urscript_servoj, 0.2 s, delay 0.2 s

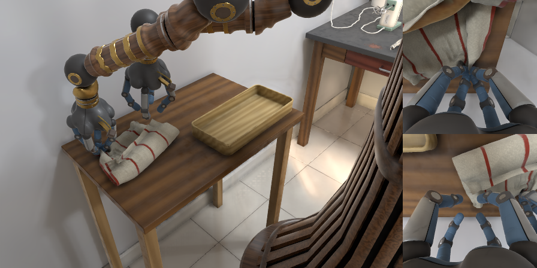R joints -56 18 44 72 -19 -77 -4, 640 -26 95, 16 -7 -98, 93 34 13, 52, tips 0 -35 179, 36 0 179, 0 36 179, -36 0 179. L joints -31 35 58 42 -25 -57 -81, 743 136 26, 16 -8 -98, -33 94 -13, 0, tips 0 12 181, 14 -1 180, 1 -7 182, -11 1 181. Torso joints 687. Base. Camera 124 756 679, 31 -73 -61, -93 -37 -4
servoj([-0.9792, 0.3166, 0.7674, 1.2558, -0.3336, -1.3494, -0.0714]) # right
rq_move(188) # right
set_thumb([0.000, -0.035, 0.179]) # right
set_index([0.036, 0.000, 0.179]) # right
set_middle([0.000, 0.036, 0.179]) # right
set_ring([-0.036, 0.000, 0.179]) # right
servoj([-0.5357, 0.6047, 1.0092, 0.7295, -0.4375, -0.9986, -1.4151]) # left
rq_move(255) # left
set_thumb([0.000, 0.012, 0.181]) # left
set_index([0.014, -0.001, 0.180]) # left
set_middle([0.001, -0.007, 0.182]) # left
set_ring([-0.011, 0.001, 0.181]) # left
set_torso([0.687])
set_base([0.000, 0.000, 0.0000])

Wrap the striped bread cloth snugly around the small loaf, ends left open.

servoj([-0.9102, 0.3830, 0.7431, 1.1473, -0.3611, -1.2914, -0.1640]) # right
set_ring([-0.037, 0.000, 0.179]) # right
servoj([-0.5462, 0.5938, 1.0241, 0.7582, -0.4528, -1.0019, -1.3163]) # left
set_thumb([0.000, 0.004, 0.177]) # left
set_index([0.007, 0.000, 0.176]) # left
set_middle([0.000, 0.002, 0.178]) # left
set_ring([-0.001, 0.000, 0.176]) # left
set_base([0.000, 0.000, 0.0003])
